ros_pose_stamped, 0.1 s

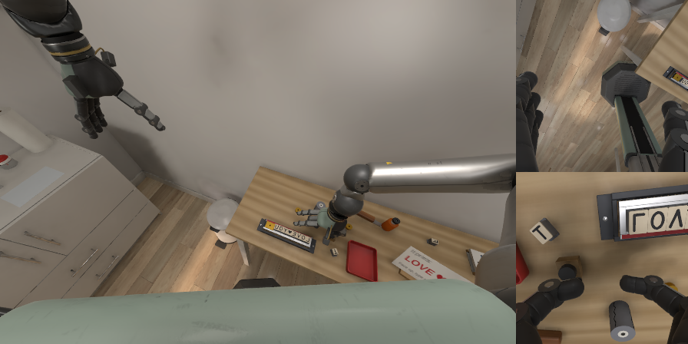R 347 -262 65, 1 0 -100, 45 89 0, 34, tips 0 -27 129, 23 102 130, 0 25 130, -23 102 129. L 489 300 464, 0 0 -100, 0 -100 0, 126, tips 0 76 145, 23 -74 147, 0 -74 147, -23 -74 147. Base. Camera 130 -4 728, 61 -3 -79, -4 -100 0
right_pose: {position: {x: 0.3472, y: -0.2622, z: 0.0649}, orientation: {x: 0.231, y: 0.973, z: 0.000, w: 0.004}}
right_gripper: {position: 0.0338}
right_thumb: {thumb_x: 0.0000, thumb_y: -0.0267, thumb_z: 0.1290}
right_index: {index_x: 0.0230, index_y: 0.1017, index_z: 0.1298}
right_middle: {middle_x: 0.0000, middle_y: 0.0248, middle_z: 0.1304}
right_ring: {ring_x: -0.0230, ring_y: 0.1022, ring_z: 0.1292}
left_pose: {position: {x: 0.4886, y: 0.2996, z: 0.4640}, orientation: {x: 1.000, y: 0.000, z: -0.001, w: 0.001}}
left_gripper: {position: 0.1261}
left_thumb: {thumb_x: 0.0000, thumb_y: 0.0757, thumb_z: 0.1449}
left_index: {index_x: 0.0230, index_y: -0.0741, index_z: 0.1465}
left_middle: {middle_x: 0.0000, middle_y: -0.0741, middle_z: 0.1465}
left_ring: {ring_x: -0.0230, ring_y: -0.0741, ring_z: 0.1465}
base: {forward: 0.0000, left: 0.0000, turn_left: 0.000}

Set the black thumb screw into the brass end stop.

right_pose: {position: {x: 0.3406, y: -0.2978, z: 0.0592}, orientation: {x: 0.366, y: 0.931, z: 0.000, w: 0.004}}
right_gripper: {position: 0.0336}
right_thumb: {thumb_x: 0.0000, thumb_y: -0.0257, thumb_z: 0.1292}
right_index: {index_x: 0.0230, index_y: 0.1028, index_z: 0.1292}
right_middle: {middle_x: 0.0000, middle_y: 0.0247, middle_z: 0.1303}
right_ring: {ring_x: -0.0230, ring_y: 0.1020, ring_z: 0.1293}
left_pose: {position: {x: 0.4884, y: 0.2993, z: 0.4641}, orientation: {x: 1.000, y: 0.000, z: 0.000, w: 0.000}}
base: {forward: 0.0000, left: 0.0001, turn_left: 0.000}
